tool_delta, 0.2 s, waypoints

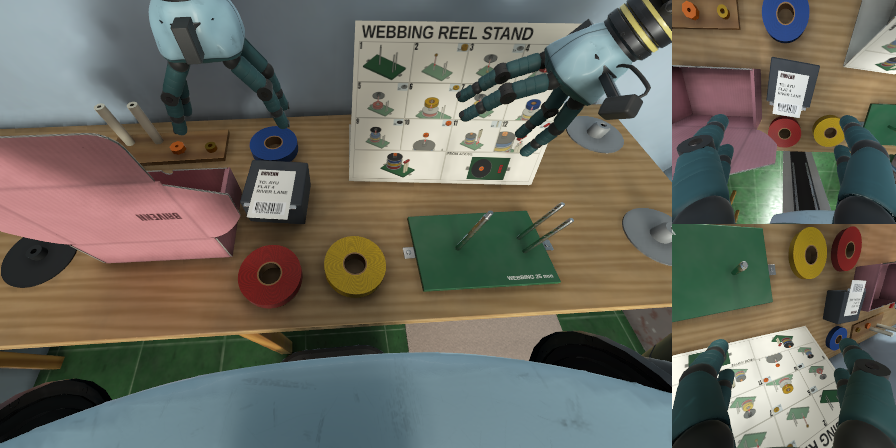R 238 271 325, -46 88 11, -88 -47 4, 112, tips 19 -66 131, 19 66 131, -19 66 131, -19 -66 131. L -138 240 307, 0 100 0, 100 0 9, 112, tips 19 66 131, 19 -66 131, -19 -66 131, -19 66 131. Base. Camera 1305, 0 87 50, 100 0 0

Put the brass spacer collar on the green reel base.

R496551522510504478500r500500500 L500500500500500500500
